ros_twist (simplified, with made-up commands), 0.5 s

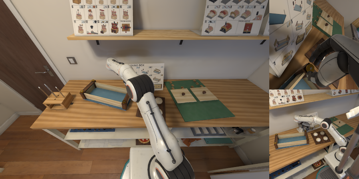R 684 197 1016, -1 -1 -100, 6 -100 1, 30, tips 21 41 176, 33 92 178, 9 92 178, -14 58 83, -30 57 75. Base. Head 0 44. Camera 24 158 1615, 72 0 -70, 0 -100 0

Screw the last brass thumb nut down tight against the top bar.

twist: {linear: {x: -0.004, y: -0.001, z: -0.001}, angular: {x: 0.02, y: 0.00, z: 1.60}}
gripper: {position: 0.030}
thumb: {thumb_x: 0.000, thumb_y: 0.000, thumb_z: 0.000}
index: {index_x: 0.000, index_y: 0.000, index_z: 0.000}
middle: {middle_x: 0.000, middle_y: 0.000, middle_z: 0.000}
ring: {ring_x: 0.000, ring_y: 0.000, ring_z: 0.005}
little: {little_x: -0.001, little_y: 0.002, little_z: 0.010}
cmd_vel: {linear: {x: 0.000, y: 0.000}, angular: {z: 0.000}}
head: {pan: 0.00, tilt: 0.00}
